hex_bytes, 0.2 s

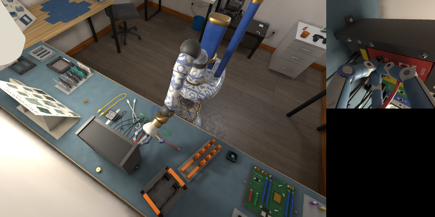R -90 818 264, -65 49 -58, -64 -76 7, 3, tips 0 -12 147, 0 0 143, -15 0 144. Base. Camera 953, 6 85 52, 100 -7 0

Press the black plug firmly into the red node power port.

7FA7FB7FB800800800FF080081D7E67E37EB7E48237F57E5800800800
